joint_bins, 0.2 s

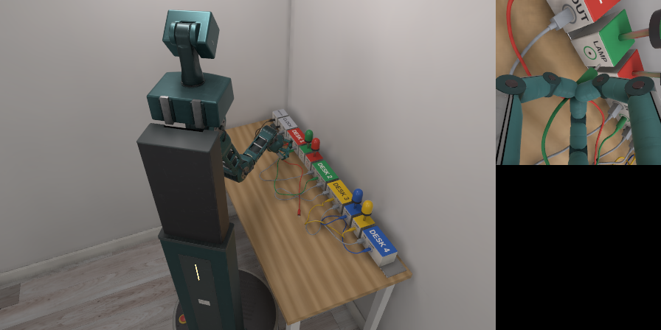R joints 17 18 79 17 -62 81, 590 -194 84, 39 -56 -73, -50 -79 34, 0, tips 0 -10 138, 4 2 134, -9 5 138. Torso joints 718. Base. Camera -833 -400 1287, 71 21 -67, 25 -97 -4

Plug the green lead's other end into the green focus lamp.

126 126 113 130 145 124 15 128 128 128 128 128 128 128 128 128 128 128 128 128
